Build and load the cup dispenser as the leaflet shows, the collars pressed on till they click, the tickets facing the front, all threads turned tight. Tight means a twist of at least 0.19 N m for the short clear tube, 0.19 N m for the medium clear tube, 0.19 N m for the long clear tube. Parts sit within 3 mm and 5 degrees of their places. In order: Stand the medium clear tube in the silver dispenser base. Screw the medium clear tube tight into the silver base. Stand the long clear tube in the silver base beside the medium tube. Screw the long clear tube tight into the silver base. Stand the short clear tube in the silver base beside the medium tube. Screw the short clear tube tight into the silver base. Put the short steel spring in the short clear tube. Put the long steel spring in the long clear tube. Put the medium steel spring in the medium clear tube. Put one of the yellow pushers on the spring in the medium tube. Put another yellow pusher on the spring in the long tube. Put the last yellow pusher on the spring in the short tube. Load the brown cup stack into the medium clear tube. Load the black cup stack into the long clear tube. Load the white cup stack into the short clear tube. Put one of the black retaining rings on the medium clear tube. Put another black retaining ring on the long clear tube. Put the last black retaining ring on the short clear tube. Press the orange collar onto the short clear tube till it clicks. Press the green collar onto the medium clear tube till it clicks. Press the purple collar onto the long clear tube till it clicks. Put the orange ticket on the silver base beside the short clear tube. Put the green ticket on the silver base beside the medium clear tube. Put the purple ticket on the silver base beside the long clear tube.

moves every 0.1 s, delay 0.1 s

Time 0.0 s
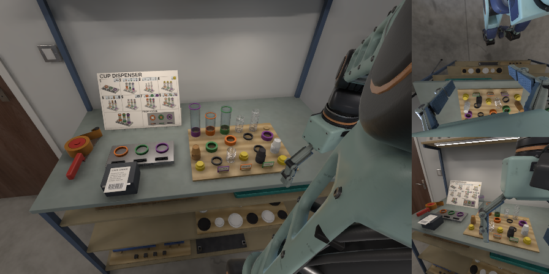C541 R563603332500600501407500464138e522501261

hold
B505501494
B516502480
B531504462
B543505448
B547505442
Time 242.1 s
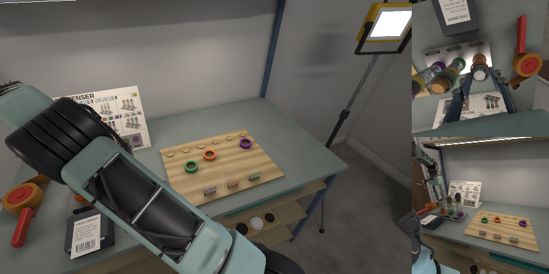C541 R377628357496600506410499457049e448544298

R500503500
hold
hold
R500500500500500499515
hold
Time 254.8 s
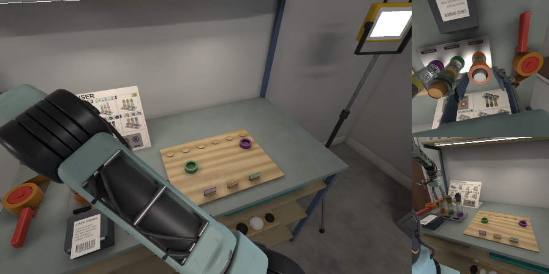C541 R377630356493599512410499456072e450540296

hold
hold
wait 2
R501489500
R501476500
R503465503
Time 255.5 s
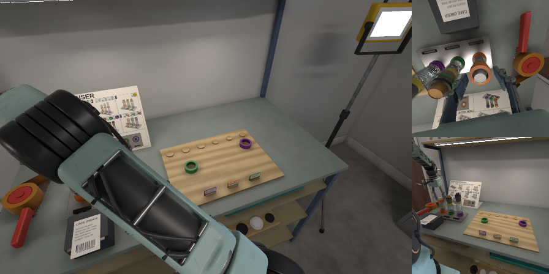C541 R378627356493599512410499456072e451539295

R507463507
R517467518
R527477528499499499500
R534490536498498499500
R535503538498498499500
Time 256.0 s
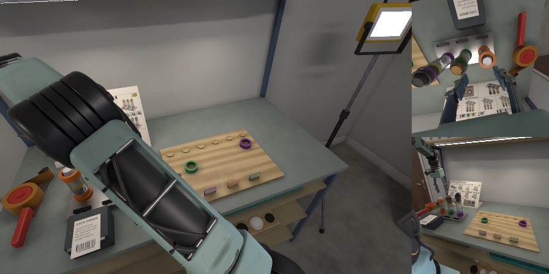C541 R386611366494599511411499455072e457535301

R535512538498498499500e509504519
R536516536499498499500e507505519
R537518534499498498500
R540518531499497499500
R542519527499497499500
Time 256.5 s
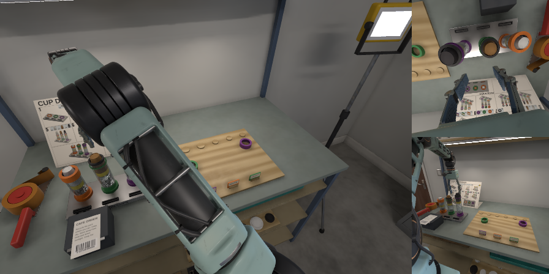C541 R406618386495600508413500451072e463537312

R544519523498498499500
R545519518498498499500
R548519514499497498500
R549518508499497498500
R549518504499498499500
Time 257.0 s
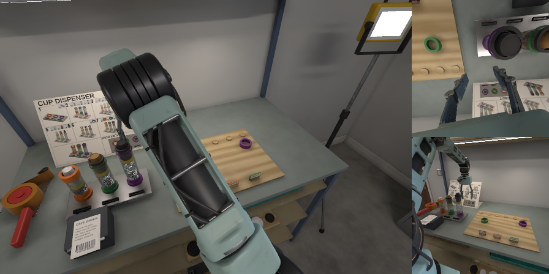C541 R431629396497600504415500447072e473534318

R550518500498498499500
R550517496498498499500
R549518494499498499500
R548519494499498499500
R544519494499499498500
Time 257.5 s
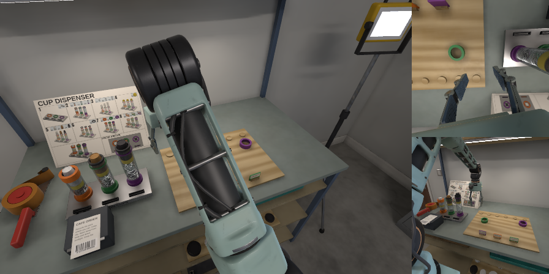C541 R459639396498600502418499443072e484528320

R538518495499499498500
R532517496499499499500e507500504
R525517497
R517516497
R510514498
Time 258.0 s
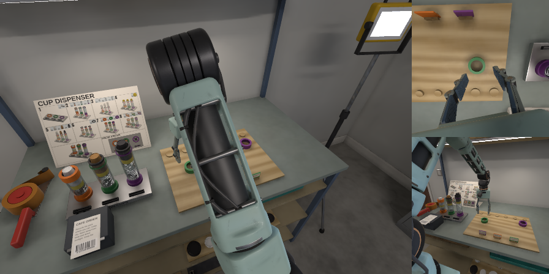C541 R477649394499600500418500442072e488528322

R505508499
R501503500
hold
hold
R500508500
